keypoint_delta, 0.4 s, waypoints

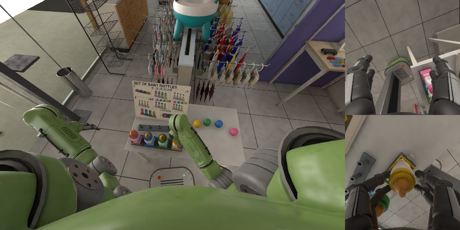R 32 723 230, 1 100 0, 58 -1 -81, 54, tips 18 -35 147, 18 35 146, -18 35 146, -18 -35 147. L -495 636 216, 0 100 0, 49 0 87, 126, tips 18 74 147, 18 -74 147, -18 -74 147, -18 74 147. Base. Camera 852, 0 87 50, 100 0 0

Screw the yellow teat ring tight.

R500501500506500492495500508t500505500i500495500m500495500r500505500 L500500500 B500500500
